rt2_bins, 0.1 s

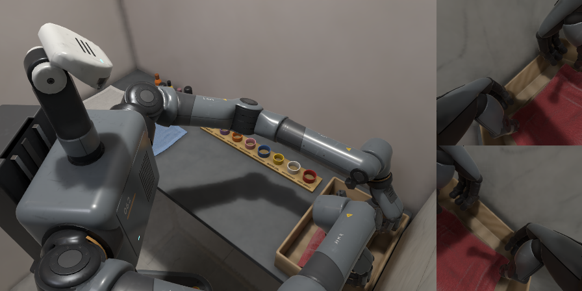R 616 -14 97, -13 7 -99, 85 -51 -15, 30, tips 16 24 124, 26 70 124, 6 70 125, -15 70 121. L 714 121 98, -13 9 -99, -73 67 16, 31, tips 16 -23 124, 26 -70 124, 6 -71 124, -15 -70 121. Base. Camera 353 -396 933, -9 69 -72, 100 8 -4

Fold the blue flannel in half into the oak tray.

0 125 128 134 127 126 128 176 128 128 128 128 128 128 128 128 128 128 128 128 126 129 134 128 125 128 173 128 128 128 128 128 128 128 128 128 128 128 128 128 128 128
